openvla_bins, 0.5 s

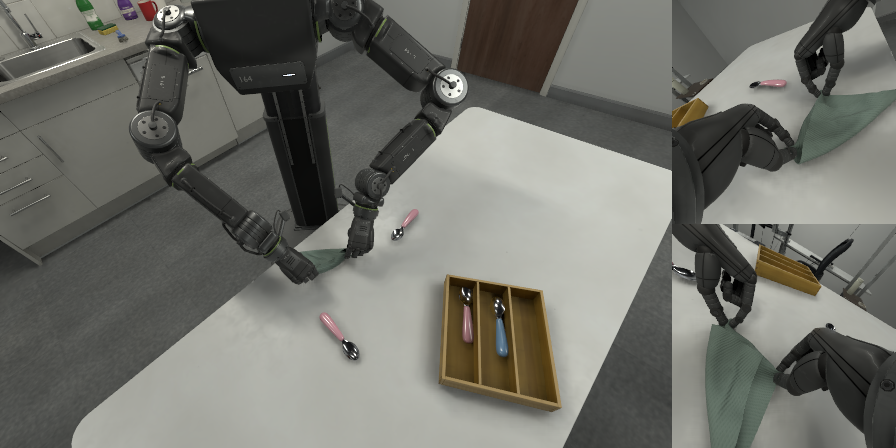R -63 127 811, 27 44 85, 74 47 -48, 0, tips 12 34 103, 14 47 105, 6 38 53, -8 36 47, -18 35 43. L 36 79 839, -19 61 77, 8 -77 63, 0, tips 16 -34 103, 18 -47 104, 6 -38 53, -8 -36 47, -18 -35 43. Camera 714, -10 -64 -76

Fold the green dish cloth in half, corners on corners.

125 83 102 129 143 146 0 128 128 128 128 128 128 128 128 128 128 128 128 128 128 128 129 89 95 128 144 145 0 128 128 128 128 128 128 128 128 128 128 128 128 128 128 128
